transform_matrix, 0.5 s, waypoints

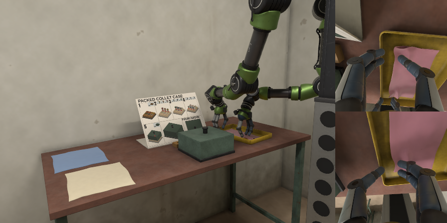R 362 8 48, -1 -3 -100, -2 -100 3, 28, tips 0 -23 145, 12 22 147, -12 22 147. L 557 7 48, 0 3 -100, -2 -100 -3, 29, tips 0 24 146, 12 -22 147, -12 -22 147. Base. Camera -539 1105 474, 82 -53 -20, -55 -84 -4
right matrix: 1.000 -0.017 -0.005 0.362 -0.018 -0.999 -0.033 0.008 -0.005 0.033 -0.999 0.048; gripper: 0.028; thumb: 0.000 -0.023 0.145; index: 0.012 0.022 0.147; middle: -0.012 0.022 0.147
left matrix: 1.000 -0.017 0.004 0.557 -0.017 -0.999 0.028 0.007 0.004 -0.028 -1.000 0.048; gripper: 0.029; thumb: 0.000 0.024 0.146; index: 0.012 -0.022 0.147; middle: -0.012 -0.022 0.147
base: 0.000 0.000 0.000

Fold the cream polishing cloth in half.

right matrix: 1.000 -0.017 -0.006 0.362 -0.018 -0.999 -0.032 0.014 -0.006 0.032 -0.999 0.087; thumb: 0.000 -0.024 0.145; index: 0.012 0.022 0.146; middle: -0.012 0.022 0.146
left matrix: 1.000 -0.017 0.003 0.557 -0.017 -0.999 0.030 0.012 0.002 -0.030 -1.000 0.087; thumb: 0.000 0.024 0.145; middle: -0.012 -0.023 0.147
